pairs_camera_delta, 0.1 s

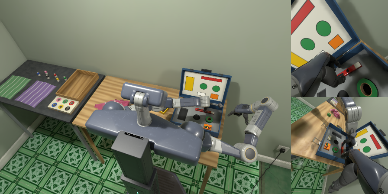R 595 142 1277, 10 67 74, -79 -40 47, 72, tips 15 -12 123, 15 105 124, 6 43 74, -10 40 66, -21 39 60. L 444 83 1473, 9 65 76, -34 73 -59, 16, tips 15 -25 124, 15 -69 126, 7 -44 74, -10 -41 66, -21 -39 60. Base. Camera 1250, -10 -67 -74

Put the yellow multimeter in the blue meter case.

R: position x=-8 y=-2 z=+4 grip=-11 thumb thumb_x=+0 thumb_y=+8 thumb_z=+2 index index_x=+0 index_y=-10 index_z=+2 middle middle_x=+0 middle_y=+0 middle_z=+0 ring ring_x=+0 ring_y=+0 ring_z=+0 little little_x=+0 little_y=+0 little_z=+0 | L: position x=-3 y=-5 z=-6 grip=+1 thumb thumb_x=+0 thumb_y=+0 thumb_z=+0 index index_x=+0 index_y=+0 index_z=+0 middle middle_x=+0 middle_y=+0 middle_z=+0 ring ring_x=+0 ring_y=+0 ring_z=-1 little little_x=+0 little_y=+0 little_z=-1 | base forward=+0 left=+0 turn_left=+0.0
